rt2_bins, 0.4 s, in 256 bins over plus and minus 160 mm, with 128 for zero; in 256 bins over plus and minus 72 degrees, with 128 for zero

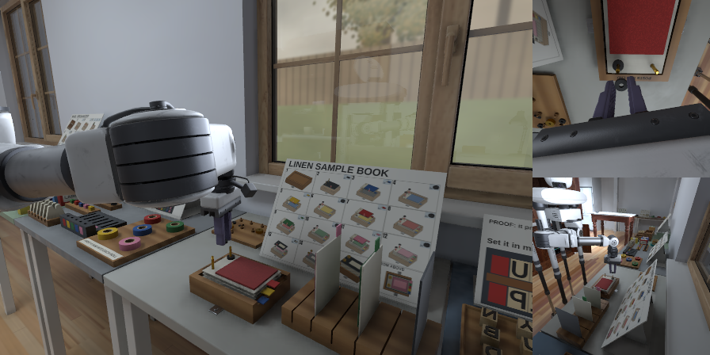R 645 -92 104, 1 0 -100, -95 -33 -1, 19. Base. Camera 222 -593 392, 74 64 -21, 65 -76 -1

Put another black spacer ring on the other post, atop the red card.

0 94 106 129 128 128 108 222 128 128 128
